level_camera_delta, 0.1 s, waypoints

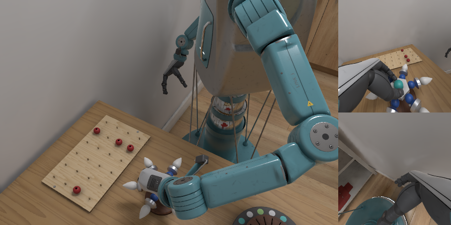R 29 1036 1094, 24 61 -75, -81 56 20, 96, tips 15 -12 123, 21 106 124, 4 106 125. L -19 735 417, 19 89 41, 94 -4 -35, 16, tips 15 -26 124, 15 -69 125, 7 -44 67. Base. Camera 1598, 0 74 67, 100 0 0

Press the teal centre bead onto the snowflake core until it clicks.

R500501500 L498488501500500500502t500501500i500500500m500500502 B500500500
